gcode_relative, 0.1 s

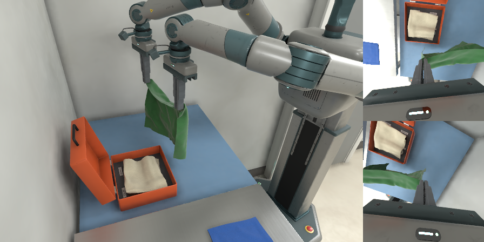R 655 -374 316, 0 0 -100, 5 -100 0, 3. L 643 -124 317, 0 0 -100, 5 -100 0, 4. Base. Camera 1009 497 749, -43 -70 -57, -86 51 2

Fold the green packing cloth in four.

T1 G91 G1 X0.0 Y0.0 Z0.0 A0.0 B0.0 C0.0 S0.6
T2 G91 G1 X0.0 Y0.0 Z0.0 A0.0 B0.0 C0.0 S6.3
